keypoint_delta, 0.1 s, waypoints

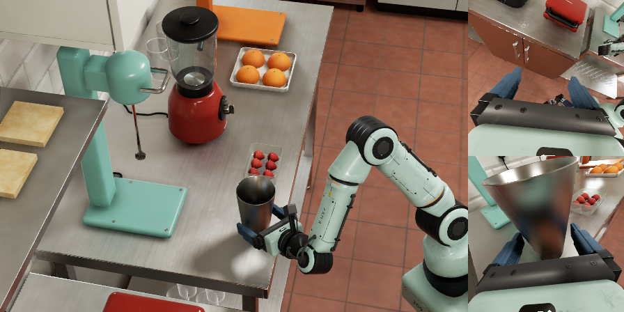R 28 1482 1253, -55 29 78, 82 0 58, 94. L 444 1256 718, -75 66 8, 2 -10 100, 94. Camera 1545, -2 71 71, 100 2 0

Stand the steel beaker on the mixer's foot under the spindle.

R490505514499501500498501501 L500500500
